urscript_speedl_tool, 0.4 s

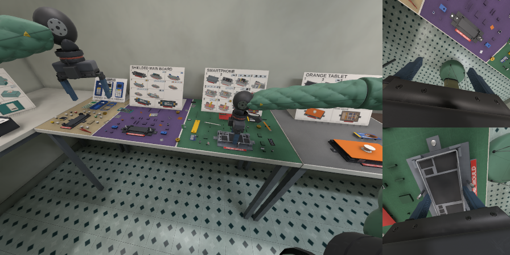R 230 459 509, 1 100 0, -18 0 -98, 76. L -386 208 464, 0 100 0, 98 0 17, 110. Base. Camera 486, 0 62 79, 100 0 0

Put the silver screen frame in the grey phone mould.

speedl(in_tool([-0.001, 0.000, 0.003, 0.01, 0.00, 0.00]), a=5) # right
rq_move(45) # right
speedl(in_tool([0.000, 0.000, 0.000, 0.00, 0.00, 0.00]), a=5) # left
rq_move(0) # left
set_base([0.000, 0.000, 0.000])
